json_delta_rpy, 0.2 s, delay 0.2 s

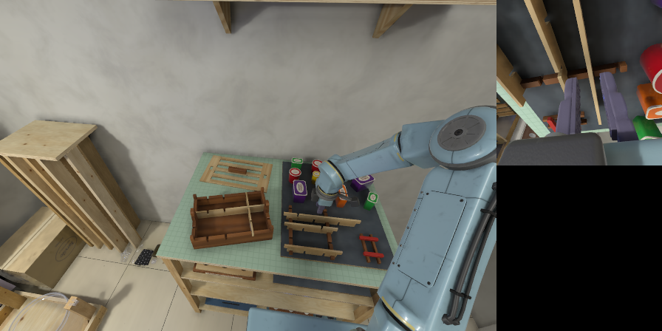R 507 1 106, 0 1 -100, 100 1 0, 20. Camera 22 196 740, 73 10 -68, 13 -99 0

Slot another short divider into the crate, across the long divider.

{"arm": {"position": {"x": -20.4, "y": 10.4, "z": -16.2}, "rotation": {"roll": -0.2, "pitch": 0.0, "yaw": 0.0}}}
